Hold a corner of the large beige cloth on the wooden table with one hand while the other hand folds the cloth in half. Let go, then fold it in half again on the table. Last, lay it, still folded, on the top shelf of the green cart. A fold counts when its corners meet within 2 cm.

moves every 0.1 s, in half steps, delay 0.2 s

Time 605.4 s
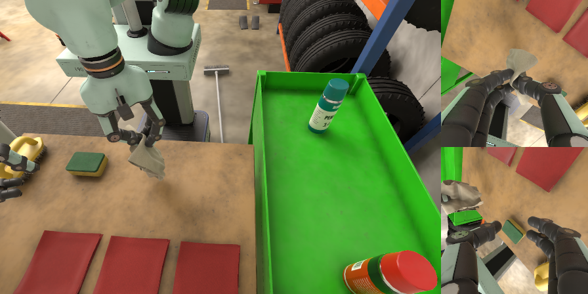C554 R380601306552582523425557467051t500463677i515536678m485536678e342517375 L447593326500600500415500448000t500507677i515491678m485491678e507506389

hold
hold
hold
hold
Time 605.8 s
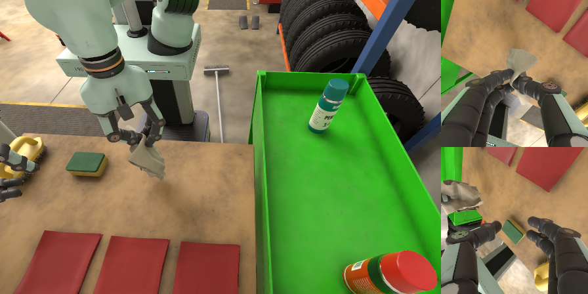C554 R380602306552582523425557467051t500463677i515536678m485536678e342517375 L447593326500600500415500448000t500507677i515491678m485491678e507506389

hold
hold
hold
hold
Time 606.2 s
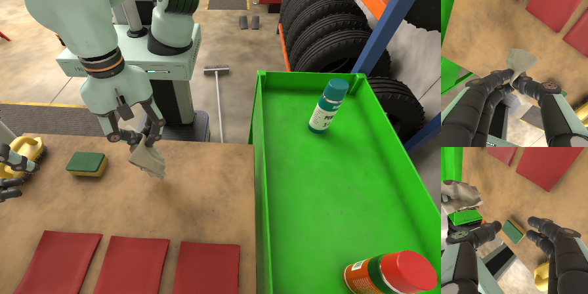C554 R380602306552582523425557467051t500463677i515536678m485536678e342517375 L447593326500600500415500448000t500507677i515491678m485491678e507506389

hold
hold
hold
hold
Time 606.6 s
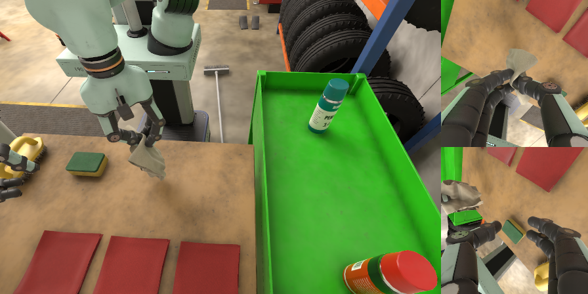C554 R380602306552582523425557467051t500463677i515536678m485536678e342517375 L447593326500600500415500448000t500507677i515491678m485491678e507506389

hold
hold
hold
hold
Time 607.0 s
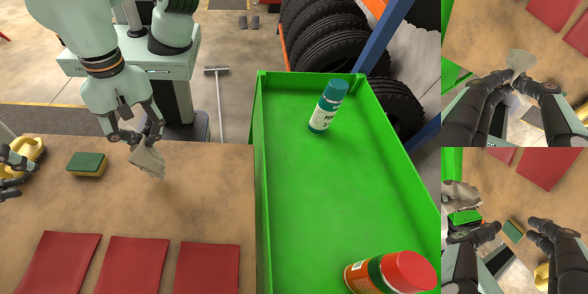C554 R380602306552582523425557467051t500463677i515536678m485536678e342517375 L447593326500600500415500448000t500507677i515491678m485491678e507506389

hold
hold
hold
hold
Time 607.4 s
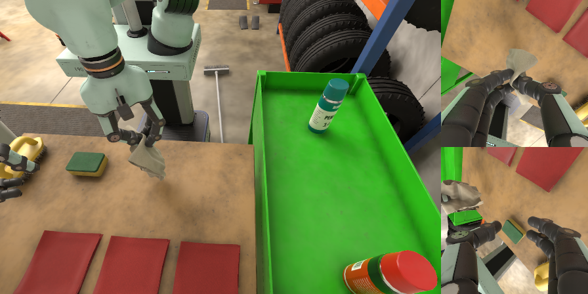C554 R380602306552582523425557467051t500463677i515536678m485536678e342517375 L447593326500600500415500448000t500507677i515491678m485491678e507506389

hold
hold
hold
hold
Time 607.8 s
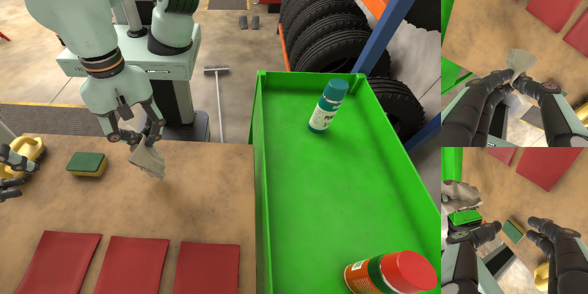C554 R380602306552582523425557467051t500463677i515536678m485536678e342517375 L447593326500600500415500448000t500507677i515491678m485491678e507506389

hold
hold
hold
hold
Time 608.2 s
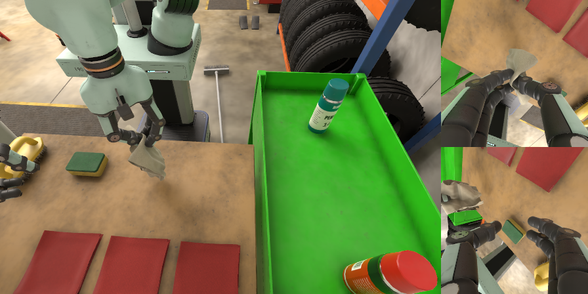C554 R380602306552582523425557467051t500463677i515536678m485536678e342517375 L447593326500600500415500448000t500507677i515491678m485491678e507506389

hold
hold
hold
hold
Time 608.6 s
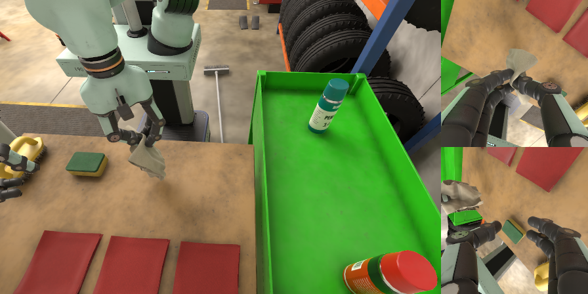C554 R380602306552582523425557467051t500463677i515536678m485536678e342517375 L447593326500600500415500448000t500507677i515491678m485491678e507506389

hold
hold
hold
hold
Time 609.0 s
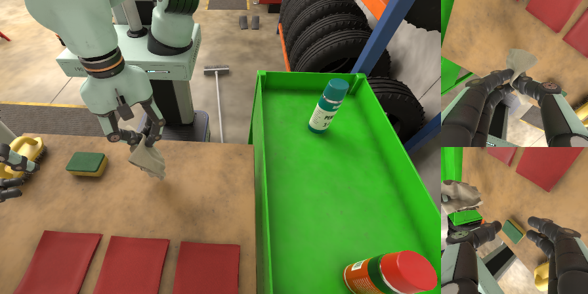C554 R380602306552582523425557467051t500463677i515536678m485536678e342517375 L447593326500600500415500448000t500507677i515491678m485491678e507506389

hold
hold
hold
hold
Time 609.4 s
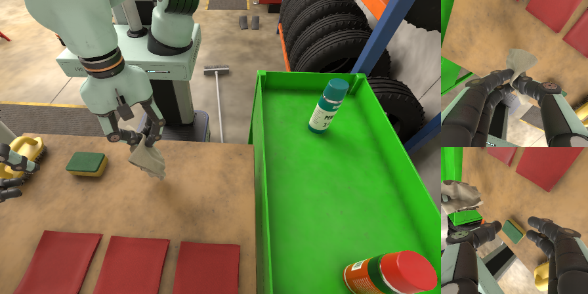C554 R380602306552582523425557467051t500463677i515536678m485536678e342517375 L447593326500600500415500448000t500507677i515491678m485491678e507506389

hold
hold
hold
hold
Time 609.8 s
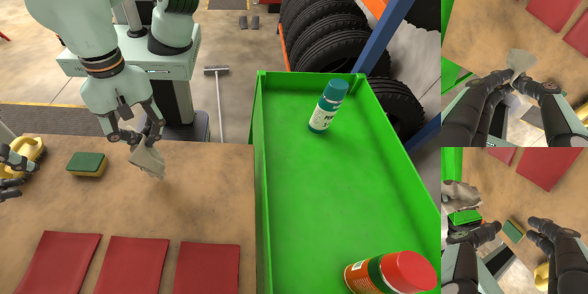C554 R380602306552582523425557467051t500463677i515536678m485536678e342517375 L447593326500600500415500448000t500507677i515491678m485491678e507506389

hold
hold
hold
hold
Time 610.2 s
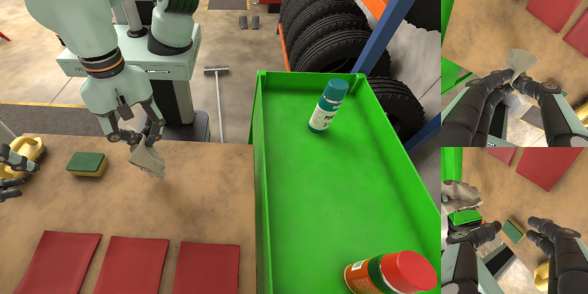C554 R380602306552582523425557467051t500463677i515536678m485536678e342517375 L447593326500600500415500448000t500507677i515491678m485491678e507506389

hold
hold
hold
hold
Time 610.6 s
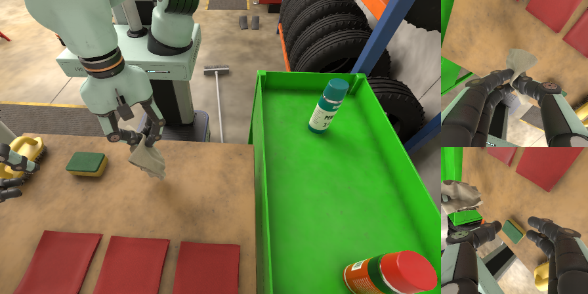C554 R380602306552582523425557467051t500463677i515536678m485536678e342517375 L447593326500600500415500448000t500507677i515491678m485491678e507506389

hold
hold
hold
hold
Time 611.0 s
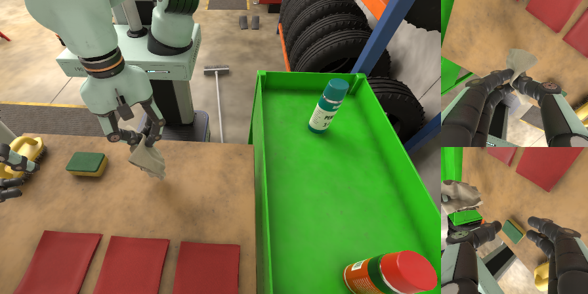C554 R380602306552582523425557467051t500463677i515536678m485536678e342517375 L447593326500600500415500448000t500507677i515491678m485491678e507506389

hold
hold
hold
hold
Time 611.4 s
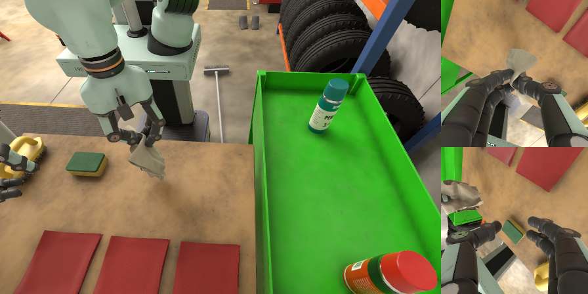C554 R380602306552582523425557467051t500463677i515536678m485536678e342517375 L447593326500600500415500448000t500507677i515491678m485491678e507506389

hold
hold
hold
hold
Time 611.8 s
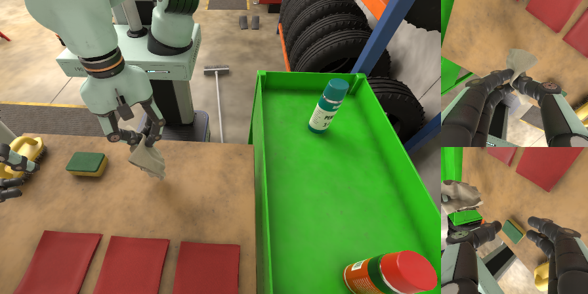C554 R380602306552582523425557467051t500463677i515536678m485536678e342517375 L447593326500600500415500448000t500507677i515491678m485491678e507506389

hold
hold
hold
hold
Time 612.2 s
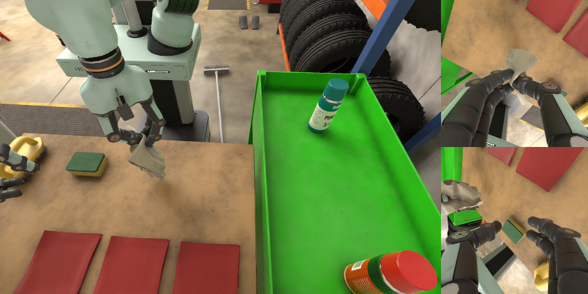C554 R380602306552582523425557467051t500463677i515536678m485536678e342517375 L447593326500600500415500448000t500507677i515491678m485491678e507506389

hold
hold
hold
hold
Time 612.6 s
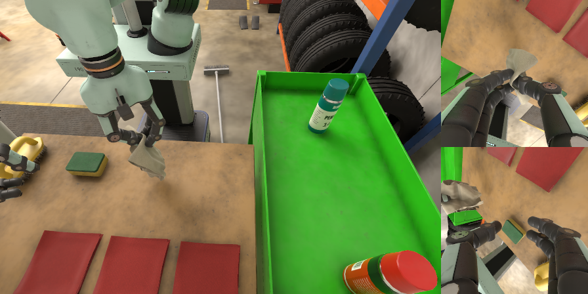C554 R380602306552582523425557467051t500463677i515536678m485536678e342517375 L447593326500600500415500448000t500507677i515491678m485491678e507506389

R510502502500502500500t500504500i500497500m500497500 L508502497499504502500
R521506502501504498500t500506500i500495500m500495500 L518506493498510504500
R537510505501506498500t500506500i500495500m500495500 L536512487498518506500
R551514509501508498500t500506500i500495500m500495500 L547518481497526507500
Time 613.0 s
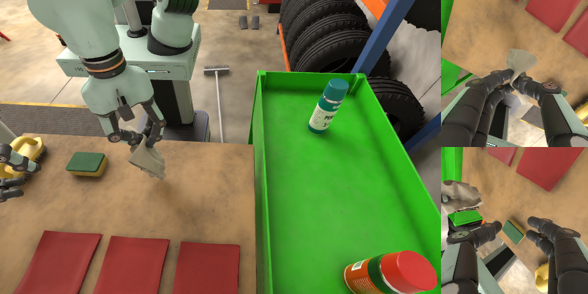C554 R381602307553582522425557468047t500465677i515534678m485535678e342517375 L448593326499600500414499450000t500507677i515491678m485491678e508506389

R561514511499510497500t500506500i500495500m500495500 L553520477499530508500e548544505
R561516511500512496500t500506500i500495500m500495500 L556522476499530508500e548550505
R561516511500512496500t500506500i500495500m500495500 L555522478497528507500e544546508
R561516511502512496500t500506500i500495500m500495500 L553524483497526507500e542544509
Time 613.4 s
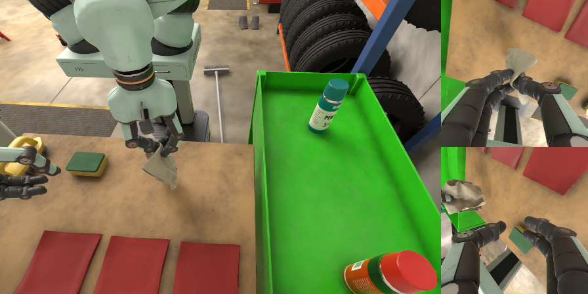C554 R391604308555581520424558472035t500472677i515529678m485529678e346515376 L457596322495600499407495464000t500507677i515491678m485491678e516512391

R563514510499512497500t500506500i500495500m500495500 L546524489497522507500
R561518511499512497500t500506500i500495500m500495500 L539526495497516507500
R561516511499512497500t500506500i500495500m500495500 L533526499497510507500
R559516510502512496500t500506500i500495500m500495500 L532524503498506506500
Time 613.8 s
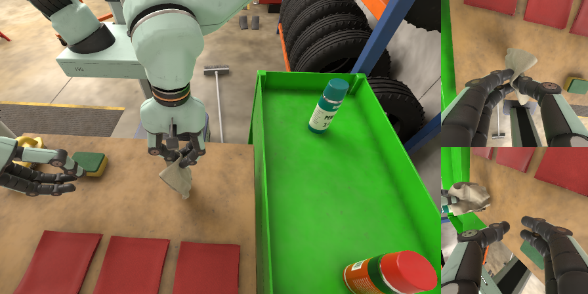C554 R406609310559580515423561480019t500480677i515522678m485522678e351513378 L469602319488599499402488484000t500507677i515491678m485491678e525522393

R561516509502512496500t500506500i500495500m500495500 L532522503499504506500t500472483
R559518510499512497500t500506500i500495500m500495500 L533520503499504506500
R559516510499510497500t500505500i500495500m500495500 L533516503498504506500
R556514511500510496500i500495500m500495500 L535510504498502504500
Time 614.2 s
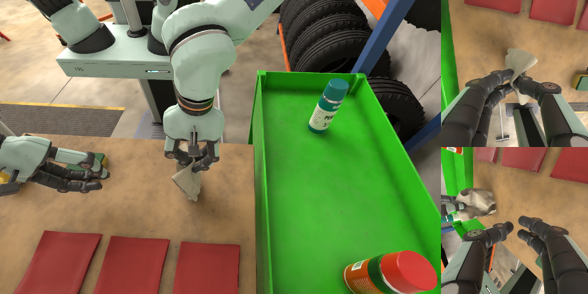C554 R417612312561578511423562486008t500487677i515517678m485517678e356512379 L475606319484599498402484489000t500507677i515491678m485491678e531528396

R544512508501508498500i500495500m500495500 L533508503500500504500e519516517
R526508505501506498500i500495500m500495500 L533508503e519518517
R513502501t500503499i500498499m500498499 L533506503500500504500
Rt500511494i500492496m500492496 L532502503
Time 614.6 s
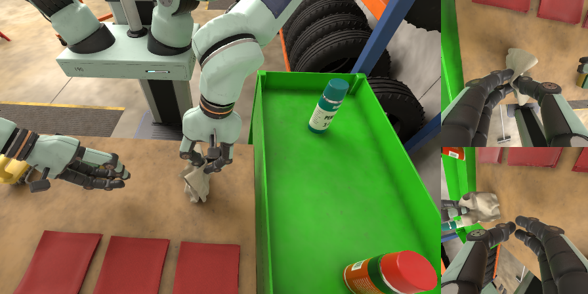C554 R429615314563577507423564491000t500491677i515511678m485511678e362512380 L482609320480598498402480491000t500507677i515491678m485491678e535531400

Rt500519490i500486493m500486493 L532502503500500504500
Rt500521488i500484492m500484492 L529500504
Rt500514493i500489496m500489496 L523500501499500502500
Rt500507497i500494498m500494498 L513500499499500502500
